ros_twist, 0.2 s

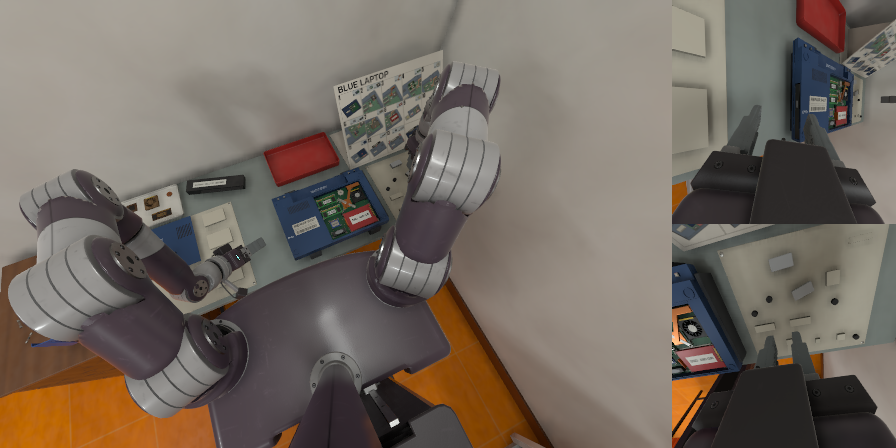R 388 -478 138, 0 0 -100, 0 -100 0, 24. L 334 101 106, 45 -60 -67, -16 -79 60, 62. Base. Camera -3 -25 866, 37 -16 -91, -40 -92 0

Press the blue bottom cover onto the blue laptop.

right_twist: {linear: {x: 0.000, y: -0.002, z: -0.001}, angular: {x: 0.00, y: 0.00, z: 0.00}}
right_gripper: {position: 0.024}
left_twist: {linear: {x: 0.007, y: 0.055, z: 0.024}, angular: {x: 0.68, y: -0.10, z: 0.21}}
left_gripper: {position: 0.062}
cmd_vel: {linear: {x: 0.000, y: 0.000}, angular: {z: 0.00}}
